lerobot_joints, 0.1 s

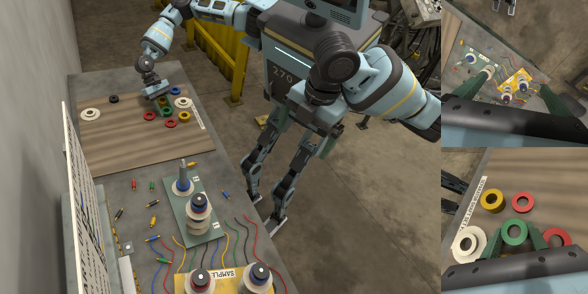R joints 108 74 -120 92 -44 55 -101, 418 -376 845, -1 64 -76, 100 3 1, 49. L joints 140 39 -87 78 -71 115 -136, 506 268 1259, 0 0 -100, 0 100 0, 110. Torso joints 452. Base. Camera 1015 463 1755, -51 -44 -74, -72 69 9
{"right_j1.pos": 108.3, "right_j2.pos": 73.8, "right_j3.pos": -119.5, "right_j4.pos": 91.7, "right_j5.pos": -43.5, "right_j6.pos": 55.2, "right_j7.pos": -101.2, "right_grip.pos": 45, "left_j1.pos": 140.3, "left_j2.pos": 38.9, "left_j3.pos": -86.6, "left_j4.pos": 77.9, "left_j5.pos": -70.8, "left_j6.pos": 115.3, "left_j7.pos": -136.0, "left_grip.pos": 100, "t1.pos": 452.0, "forward.pos": 0.0, "left.pos": 0.0, "turn_left.pos": 0.0}

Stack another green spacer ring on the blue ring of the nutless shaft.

{"right_j1.pos": 108.3, "right_j2.pos": 73.9, "right_j3.pos": -119.6, "right_j4.pos": 91.9, "right_j5.pos": -43.7, "right_j6.pos": 55.1, "right_j7.pos": -101.1, "right_grip.pos": 36, "left_j1.pos": 140.3, "left_j2.pos": 38.9, "left_j3.pos": -86.6, "left_j4.pos": 77.9, "left_j5.pos": -70.8, "left_j6.pos": 115.3, "left_j7.pos": -136.0, "left_grip.pos": 100, "t1.pos": 452.0, "forward.pos": 0.0, "left.pos": 0.1, "turn_left.pos": 0.0}
